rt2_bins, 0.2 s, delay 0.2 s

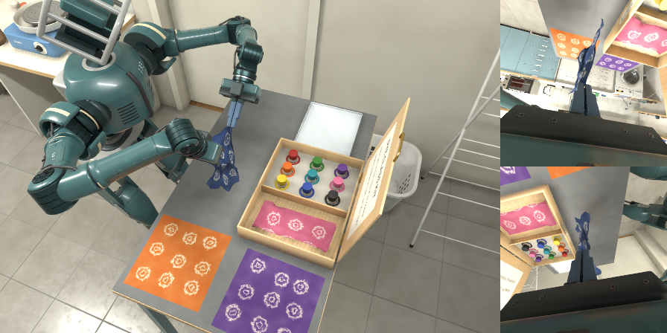R 463 -150 294, -1 43 -90, -100 -2 1, 2. L 462 -7 292, 2 -79 -61, 100 2 0, 2. Base. Camera 845 -687 1091, -27 55 -79, 92 39 -5

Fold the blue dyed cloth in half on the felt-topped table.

0 128 124 128 128 128 128 255 128 128 128 128 128 128 242 128 128 128
